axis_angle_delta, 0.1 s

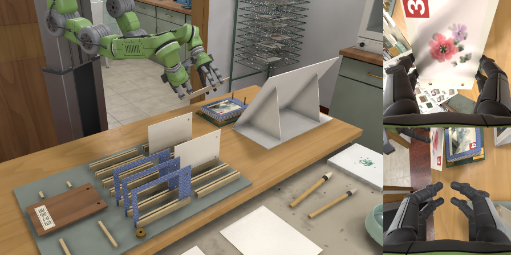R 503 -120 162, -3 58 -81, 78 -49 -38, 14, tips 18 -15 146, 18 15 147, -18 15 147, -18 -15 146. L 564 75 119, 59 -29 -75, -42 69 -59, 119, tips 19 68 147, 18 -67 147, -18 -67 148, -18 67 147. Base. Camera 978 -1184 651, -33 81 -49, 92 39 2

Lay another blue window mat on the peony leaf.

right position: 0.7 -6.5 0.3; rotation: -0.96 -0.24 0.15 6.1; gripper: 1.4; thumb: 0.0 0.0 0.0; index: 0.0 0.0 -0.1; middle: 0.0 0.0 0.0; ring: 0.0 0.0 0.0
left position: 2.0 -0.6 -1.0; rotation: 0.23 0.86 0.45 15.5; gripper: 10.4; thumb: 0.0 -1.8 0.3; index: 0.0 2.9 0.4; middle: 0.0 2.9 0.4; ring: 0.0 -2.9 0.4
base: 0.0 0.0 0.0
